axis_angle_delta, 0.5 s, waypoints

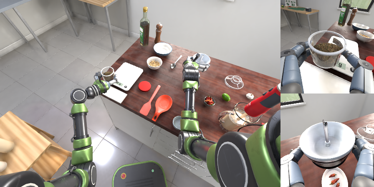R 690 -501 98, 46 -83 -31, -87 -49 1, 98, tips 0 -57 145, 12 59 146, -12 58 146. L 658 101 104, 91 -30 -29, -31 -95 0, 68, tips 0 42 145, 12 -43 146, -12 -44 147. Base. Head -9 56. Camera 104 -11 696, 55 -8 -83, -15 -99 0

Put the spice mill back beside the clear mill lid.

right position: -0.9 -13.2 -3.1; rotation: 0.00 0.00 -1.00 20.1; gripper: 8.3; thumb: 0.0 3.0 0.0; index: 0.0 -2.7 0.1; middle: 0.0 -2.6 0.0
left position: 0.0 0.0 0.0; gripper: 5.3; thumb: 0.0 -2.7 -0.6; index: 0.0 2.4 -0.3; middle: 0.0 2.3 -0.3
base: 0.0 0.0 0.0
